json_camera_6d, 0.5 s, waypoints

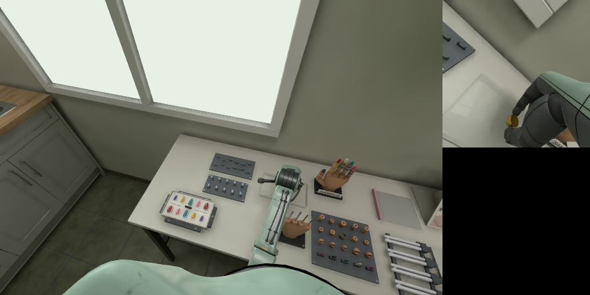R 293 174 918, 18 68 72, 38 -72 58, 14, tips 19 33 148, 20 78 150, 8 53 90, -13 49 80. Base. Head 41 49. Camera 847, 0 -66 -75
{"arm": {"position": [0.293, 0.174, 0.918], "rotation": [-0.909, -0.166, 0.381, 0.376, -0.719, 0.585], "gripper": 0.014, "thumb": [0.019, 0.033, 0.148], "index": [0.020, 0.078, 0.150], "middle": [0.008, 0.053, 0.090], "ring": [-0.013, 0.049, 0.080]}, "base": [0.000, 0.000, 0.000], "head": [0.719, 0.848]}

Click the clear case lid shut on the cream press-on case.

{"arm": {"position": [0.292, 0.175, 0.918], "rotation": [-0.909, -0.166, 0.381, 0.376, -0.719, 0.585], "gripper": 0.000, "thumb": [0.021, 0.052, 0.144], "index": [0.024, 0.057, 0.145], "middle": [0.008, 0.052, 0.086], "ring": [-0.013, 0.049, 0.076]}, "base": [0.000, 0.000, 0.000], "head": [0.717, 0.849]}
